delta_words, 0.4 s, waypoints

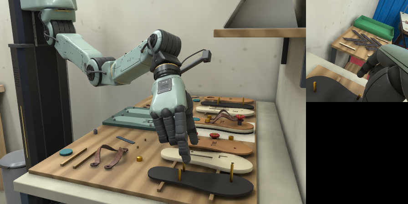R 79 242 553, 31 95 -11, -30 -1 -95, 53, tips 20 7 149, 20 105 150, 8 52 90, -13 48 80. Base. Camera 343, 0 25 97, 100 0 0

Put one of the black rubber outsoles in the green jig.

R right 19 down 17 near 12 cw 2 tipright 1t500500500i500500499m500500499r500500500 B500500500
